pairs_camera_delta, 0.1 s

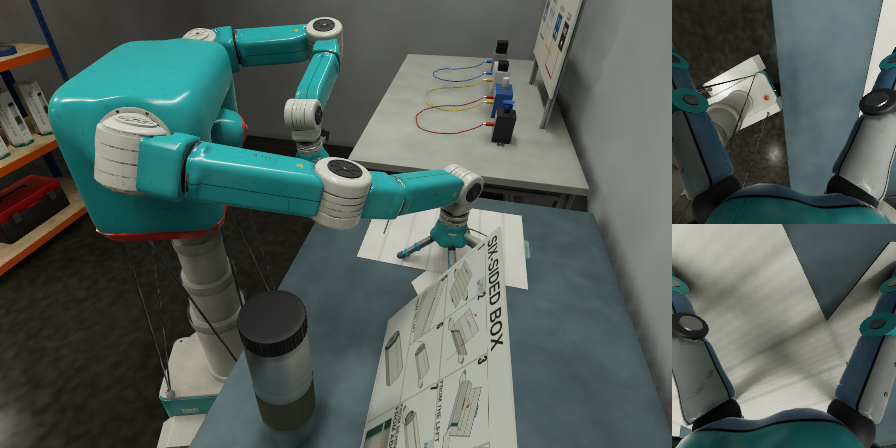R 253 92 933, 2 80 60, -100 -3 7, 126, tips 0 -105 99, 104 0 100, 0 104 100, -104 0 100. L -46 -89 1029, 12 71 69, 91 -36 21, 126, tips 0 105 99, 104 0 100, 0 -103 102, -104 0 100. Base. Camera 1430, -2 -80 -60

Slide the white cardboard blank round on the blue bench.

R: position x=-2 y=+3 z=+2 rotation rx=-0.1 ry=+0.2 rz=-0.4 thumb thumb_x=+0 thumb_y=+0 thumb_z=+0 index index_x=+2 index_y=+0 index_z=-3 middle middle_x=+0 middle_y=+2 middle_z=-2 ring ring_x=-2 ring_y=+0 ring_z=-3 | L: position x=-1 y=+0 z=-1 rotation rx=+0.0 ry=+0.1 rz=-0.1 thumb thumb_x=+0 thumb_y=+0 thumb_z=+0 index index_x=+1 index_y=+0 index_z=-1 middle middle_x=+0 middle_y=-2 middle_z=-3 ring ring_x=-1 ring_y=+0 ring_z=-1 | base forward=-46 left=+0 turn_left=-0.2
